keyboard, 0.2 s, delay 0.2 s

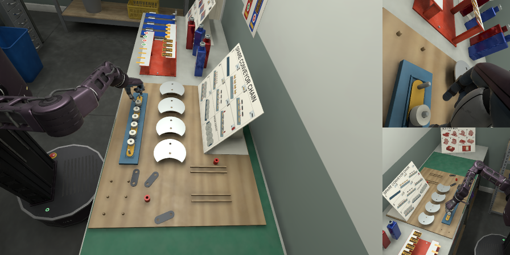R -177 624 650, 24 96 -10, 47 -3 88, 23, tips 12 15 105, 12 64 106, 5 37 62, -8 34 55, -18 33 48. Base. Camera 1527, 8 78 61, 99 -11 0

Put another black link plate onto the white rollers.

> z2 thumb 0 -3 0 index 0 4 0
